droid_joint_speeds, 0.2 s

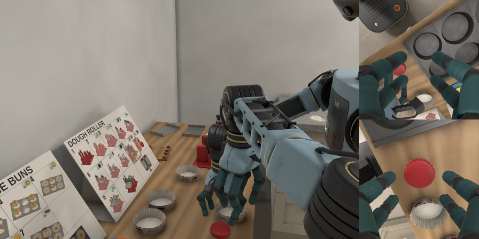R joints 60 -2 -73 87 58 -104 96, 387 94 103, 0 0 -100, 96 -27 0, 59, tips 18 -37 131, 19 38 131, -19 37 131, -19 -37 131. L joints 98 71 -84 137 101 -97 -56, 333 221 234, 0 0 -100, 55 84 0, 31, tips 19 24 131, 19 -23 131, -19 -23 131, -19 24 131. Torso joints 706. Base. Camera 296 803 612, 26 -91 -32, -96 -27 -2

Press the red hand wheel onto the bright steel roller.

[-0.14, 0.03, -0.10, -0.12, -0.10, 0.20, -0.09, 0.47, 0.000, 0.000, 0.000, 0.000, 0.000, 0.000, 0.000, 0.000, 0.000, 0.000, 0.000, 0.000, 0.00, 0.00, 0.00, 0.00, 0.00, 0.00, 0.00, 0.72, 0.000, 0.000, 0.000, 0.000, 0.000, 0.000, 0.000, 0.000, 0.000, 0.000, 0.000, 0.000, 0.000, 0.000, 0.000, 0.00]
